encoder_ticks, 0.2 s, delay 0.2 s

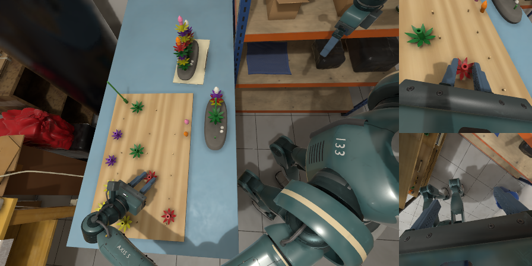R joints -8 121 35 125 -51 91 -133, 307 -282 200, 0 0 -100, 0 -100 0, 110. L joints 61 81 -65 68 -42 84 -91, 442 472 40, 23 -73 -64, -95 -30 1, 30. Torso joints 231. Base. Camera 234 335 681, 30 -17 -94, -68 -73 -9
1957,3423,2443,3466,1466,3081,532,110,2737,2975,1308,2826,1570,3003,1007,30,231,0,0,2048

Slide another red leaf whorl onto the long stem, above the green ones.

1957,3423,2443,3466,1466,3081,532,110,2732,2973,1306,2830,1572,2994,1005,30,231,0,0,2048
